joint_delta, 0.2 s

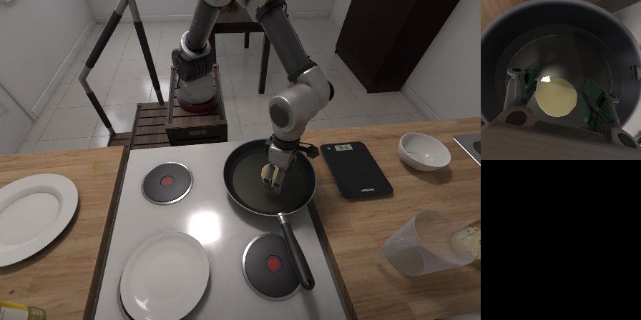R joints 59 29 98 1 51 158, 499 -611 54, 4 -3 -100, -62 -79 0, 79. Camera 318 -975 609, 11 62 -78, 99 -14 3

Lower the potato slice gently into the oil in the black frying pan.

R500502501500496500498
